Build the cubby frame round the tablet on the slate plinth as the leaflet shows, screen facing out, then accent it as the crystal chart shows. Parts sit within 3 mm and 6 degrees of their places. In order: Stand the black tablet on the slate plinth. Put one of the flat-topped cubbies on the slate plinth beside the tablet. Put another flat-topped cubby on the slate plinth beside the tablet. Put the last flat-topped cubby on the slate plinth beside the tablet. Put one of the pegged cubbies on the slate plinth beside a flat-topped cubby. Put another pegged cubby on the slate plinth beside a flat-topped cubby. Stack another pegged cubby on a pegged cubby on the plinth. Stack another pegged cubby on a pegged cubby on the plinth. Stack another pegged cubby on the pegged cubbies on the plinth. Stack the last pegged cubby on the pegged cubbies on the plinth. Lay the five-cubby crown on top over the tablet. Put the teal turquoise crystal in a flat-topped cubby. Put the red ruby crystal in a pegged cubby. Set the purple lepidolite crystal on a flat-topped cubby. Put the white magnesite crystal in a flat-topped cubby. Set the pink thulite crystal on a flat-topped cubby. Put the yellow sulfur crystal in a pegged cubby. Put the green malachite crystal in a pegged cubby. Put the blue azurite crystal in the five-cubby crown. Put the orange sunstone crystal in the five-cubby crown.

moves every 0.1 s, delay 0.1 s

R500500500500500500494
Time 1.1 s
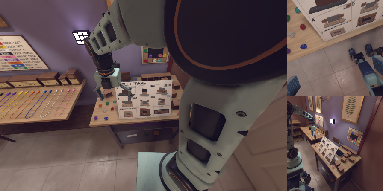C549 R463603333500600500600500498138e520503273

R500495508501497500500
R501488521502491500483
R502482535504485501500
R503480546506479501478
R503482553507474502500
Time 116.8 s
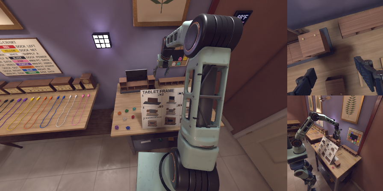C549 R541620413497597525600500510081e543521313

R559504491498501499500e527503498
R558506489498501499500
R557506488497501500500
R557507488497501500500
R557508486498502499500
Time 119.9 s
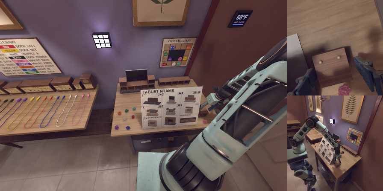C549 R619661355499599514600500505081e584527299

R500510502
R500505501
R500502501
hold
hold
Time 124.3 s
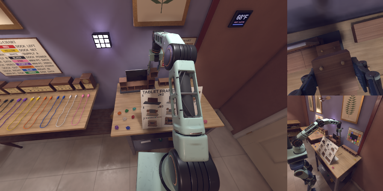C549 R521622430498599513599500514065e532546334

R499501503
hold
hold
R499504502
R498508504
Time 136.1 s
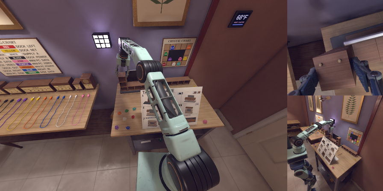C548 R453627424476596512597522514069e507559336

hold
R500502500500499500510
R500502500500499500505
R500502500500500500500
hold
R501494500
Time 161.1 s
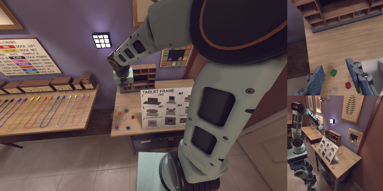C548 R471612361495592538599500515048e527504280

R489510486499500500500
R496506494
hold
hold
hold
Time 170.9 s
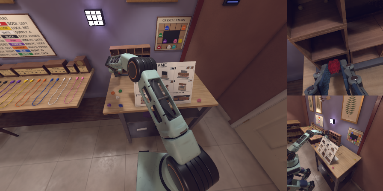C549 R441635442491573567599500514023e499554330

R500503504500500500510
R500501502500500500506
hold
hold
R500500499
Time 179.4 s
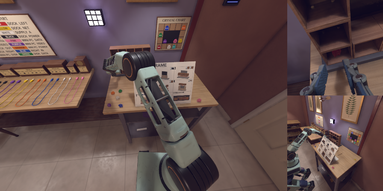C549 R440627434491572569599500513041e501542324

R504468492497500500500
R501482496
hold
hold
R500500500
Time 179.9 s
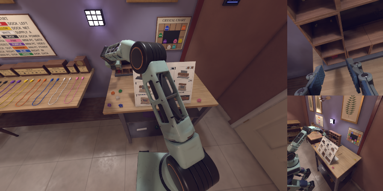C549 R442616431491574566599500513048e504537322

R500499497500499500503
R499497486499496499500
R499494472497492499500
R499493459496487499500
R499495451494482498500
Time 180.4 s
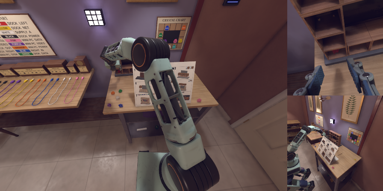C549 R442615423486576563598500522051e510529317

R498498445493479497500e536477488
R497500442492477497500e538482491
R497502442492476496500
R497504442492475495500
R498508441492475495500
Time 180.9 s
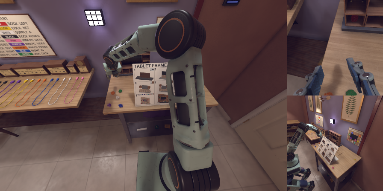C548 R441614393469584545581499559051e527519311

R498509441493475494500
R498512442494476494500
R498515444494477494500e515503504
R498516450495481495500e510504505
R498516457496486496500e504502503
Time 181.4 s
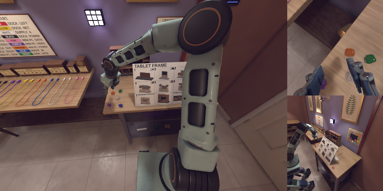C548 R440620362464591521548499588051e536518310

R499513469498492497500e500501501
R500509481499496498500e499500500
R500505492e500501501
R499501498499499500500e500501501
hold
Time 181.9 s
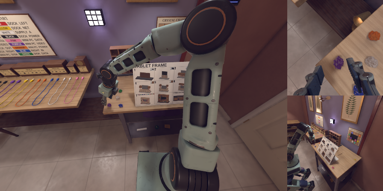C548 R440625350466593515538499592051e535518310

hold
R500509502
R500519503
R499526504
R499528505
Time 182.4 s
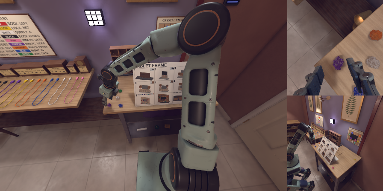C549 R440630351465593514538500593051e533520313

R498525504
R498520503
R498512502
R498506501
hold
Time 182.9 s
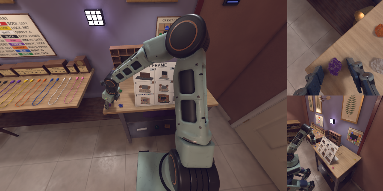C549 R439641353465593514538500593051e529524317

hold
R500501501500500500490
R499501501500500500490
R499501501500500500490
R499502500500500500490
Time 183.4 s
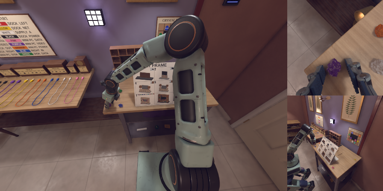C548 R439641353465593514538500593042e529524317

R500502499500500500490
R500502500500500500475
hold
hold
hold
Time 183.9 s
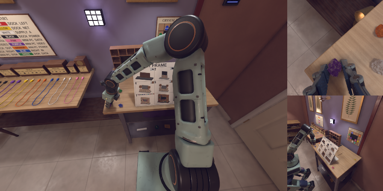C548 R439641353465593514538500593027e529524317

hold
R499492502
R499483506
R497474515
R495471525
R493472537500502501500e506511512
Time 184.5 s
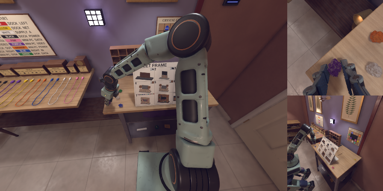C548 R438633358466593514538500593027e532524317

R492473548501504502500
R493476554502507503500
R495478556503510505500
R499482558504514506500
R503485559505516507500
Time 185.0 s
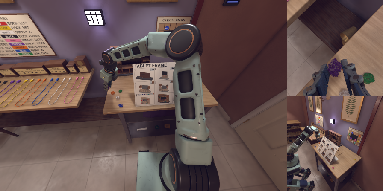C549 R434620381463591519547500588027e531530323

R509490559506516507500e497509508
R515492559506517506500e499509508
R521496557506517506500e499508506
R526499554507517506500e500506505
R533503551507516505500e504505504
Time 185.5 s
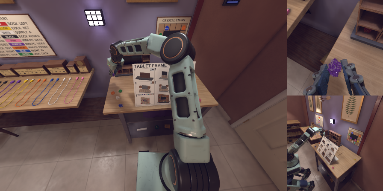C549 R442615416462584540573501568027e529537328

R538505547507515504500e505504504
R539506539505512503500
R537506531504509502500
R529505522503505501500
R518503513
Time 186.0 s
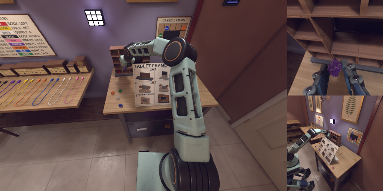C549 R461618438468577555586500551027e534540331

R509501506500501500500
R502500502500501500500
hold
hold
hold
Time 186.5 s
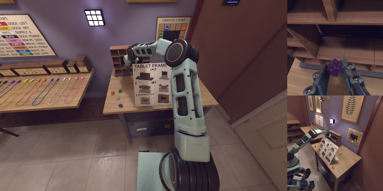C549 R464619441468577556587500549027e534541332

hold
R496501506
R492501514
R489502519
R489502520
R490503517
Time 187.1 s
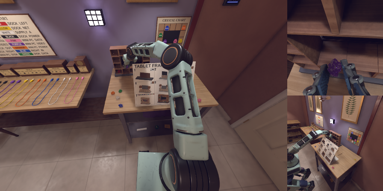C549 R461619447468577555587500549027e529549336

R491504513501499500500
R495503509
R497503505500500500510
R499502502500500500506
hold
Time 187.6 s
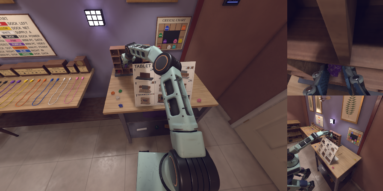C548 R457621452468577555587500550027e525556339

hold
hold
hold
hold
hold
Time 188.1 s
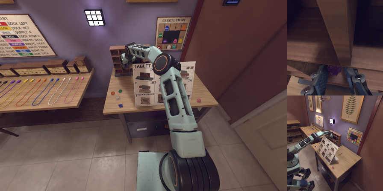C548 R457621452468577556587500550033e525556339

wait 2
R503494494
R507487487
R513485478
R516487473500500500508
R515480474
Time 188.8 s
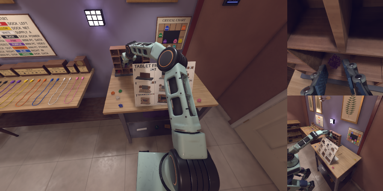C549 R460617447468576556587500550033e530547335

R512470479499501500514e516474482
R507467486499500500500
R504471492
R502483496
hold
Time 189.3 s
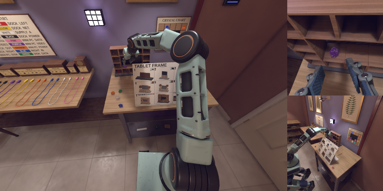C548 R466602437468576556587500550048e538533326

hold
R499500501
hold
R497499500
R487496497500502500500
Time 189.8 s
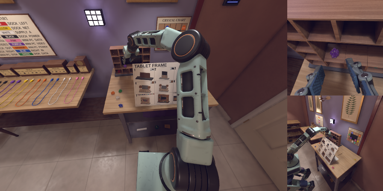C549 R466601437468577556587500550048e537533326

R476494493499504500496
R468494486498508499500
R469496480497514498500
R474499475495521498500
R481502472494527499500
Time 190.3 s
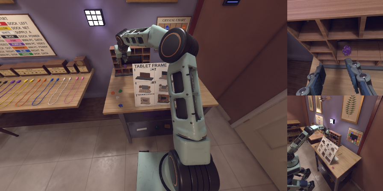C549 R453599430478579557594500535044e520530321

R488506470493531499500
R492507470492532499500
R494510470491532500500
R496511469492532501497e471518501
R497512469492532502500
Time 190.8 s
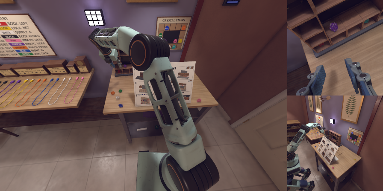C549 R447603413510587548598501478044e500534317

R498512470492532503500
R499512470493532504500
R499513469494532505500
R499514467494530505500
R499516464495528505500
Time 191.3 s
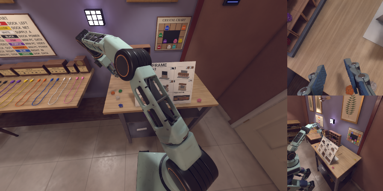C548 R446609397526593525568501427041e491542318

R499519460496524505500
R498521457497518504500
R496523458498510502500
R494522463499505501500
R494517473e502492494
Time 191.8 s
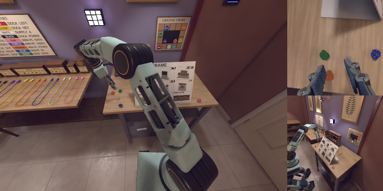C548 R445620375526596512540500408041e494533312

R495511484
R498506493
hold
hold
hold
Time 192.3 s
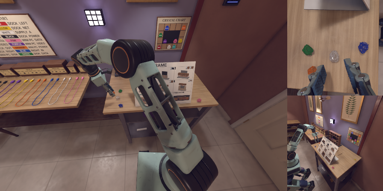C548 R443625368525596511539500408041e494532311

R500505502500507500503
R501511504500515500509
R502518506500519500500
R504522506500519500500
R504523504500515500500
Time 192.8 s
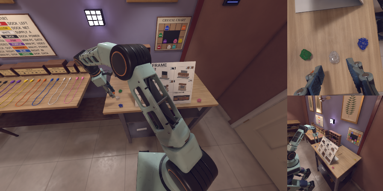C549 R444630370527596505518500402050e491538315

R504523503500510500500
R503520501
R504516500
R503509501
R502505501500500500460
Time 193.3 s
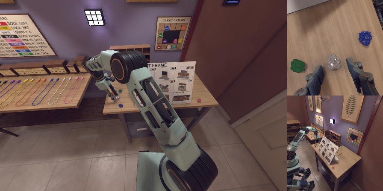C549 R446640371528596501505500400050e490542317

R500503500
hold
hold
hold
hold
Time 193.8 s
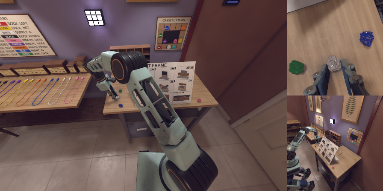C548 R446641371528596501505500400026e489542317

hold
hold
R501492501
R502483504500499500500
R505475511500495500500
R508472518500489498500
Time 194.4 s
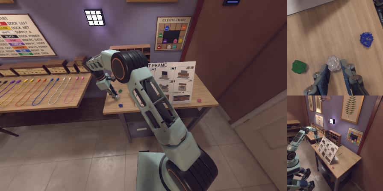C548 R447637372528596502507500400025e491541317

R512473527501482497500
R514478534502476496500
R517483539502472495500e510500506
R518487542503469494500e512498507
R518491543504468495500e515494505
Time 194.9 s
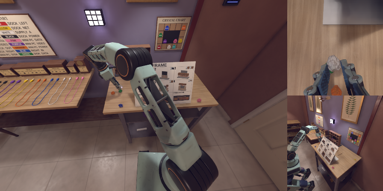C549 R454625390530594516547500411025e495540319

R517493543504468496500
R518496544505468496500
R518499545505468496500
R517503543505468497500
R517506542506468498500
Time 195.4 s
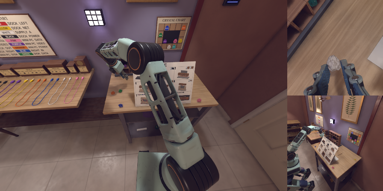C548 R464623413521590539588499453025e506537322

R517509543506468499500
R517513542506470500500
R515516538505475500500e533513518
R513517532504481500500
R510515524502488501500
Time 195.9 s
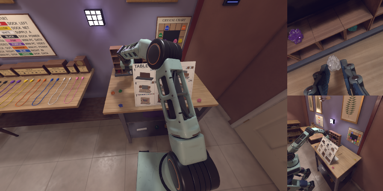C549 R472629435498585553600499505025e522541331

R506511515501494501500
R503506507
R500502502501499500500
hold
hold
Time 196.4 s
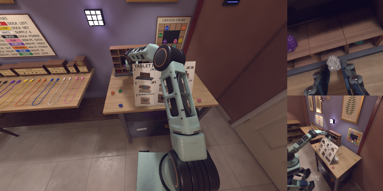C549 R474633441492584554599500514025e525545333

R499501506
R498502513
R498504515
R498504512
R498503509
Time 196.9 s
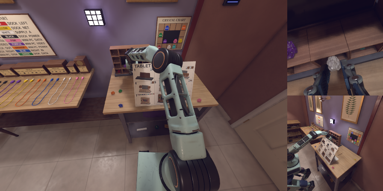C549 R474634446492584554599500514025e523551336

R499503505500500500510
R500502502500500500505
hold
hold
R501500499
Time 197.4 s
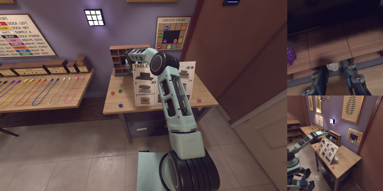C548 R473635448492584554599500514031e522553337

R501499493
R502498488
R501498486
R500500488
R499501493
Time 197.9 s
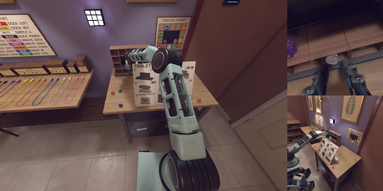C548 R474635443492584554599500514031e523547334

hold
R500500500
R500500500500500500484
hold
hold
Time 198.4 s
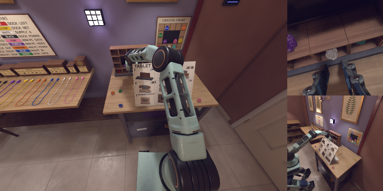C548 R474635442492584554599500514018e523546334

hold
hold
R500500503
R499500507
R498501510
R498501510
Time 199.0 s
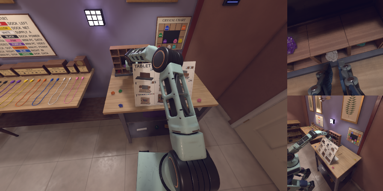C548 R473635444492584554599500514015e523549335

R499500508
R499500506
hold
R500501501
hold
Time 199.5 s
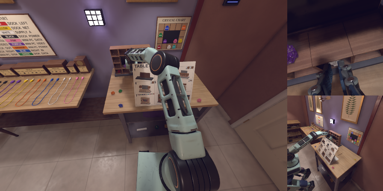C548 R473635447492584554599500514015e522552337

hold
hold
R500500503
R500500505
R500500505
R500500504
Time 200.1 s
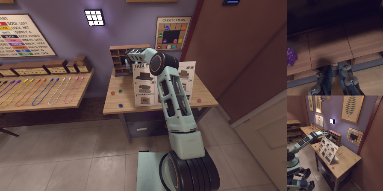C549 R473635449492584554599500514015e521554337

R500500502
R500499499
R502496492
R504493486500500500507
R504489485
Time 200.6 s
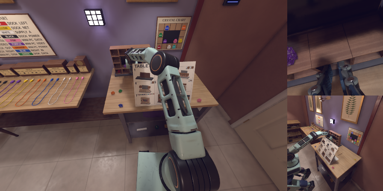C548 R474633446492584554599500514016e523550336

R502487487500501500523
R501491491
R501496494499500500521
R501500496
R500500497
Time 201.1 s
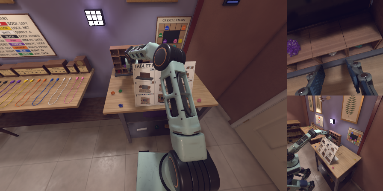C549 R475630442493584554599500513048e524544333

hold
hold
hold
R502485499
R504468499e508489494
R507453499e510486492
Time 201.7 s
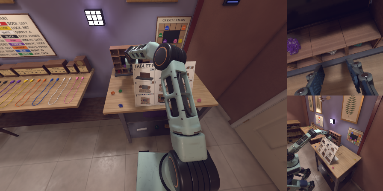C549 R475625441493584554599500513048e526541331

R509449499500501500503e507485490
R509444497500503500500e504484489
R511442494499506500500
R514444491498509500500
R516446488498512500500
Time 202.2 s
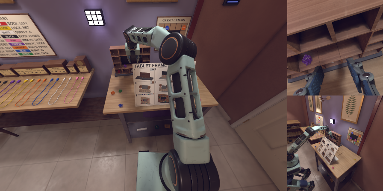C549 R481596439496584554600500507051e527532325

R519448484498514500500
R522449480498515500500
R525454476498516500500
R529458472498517500500
R533465466498517500500
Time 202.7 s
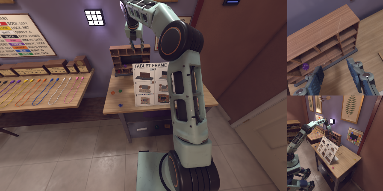C549 R493568428510586550598501479051e526523315

R535473463497517500500
R538481460497517500500
R539488458497517500500
R541496456498518501500e515478464
R540502457498517501500
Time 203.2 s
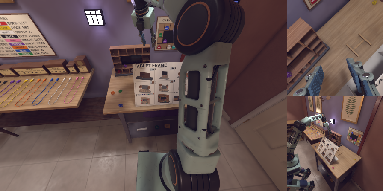C548 R512557407523588542587501450051e533510297

R541509458497517501500
R541513459497517501500
R540518460497517501500
R540522461498517501500
R539525464498517502500
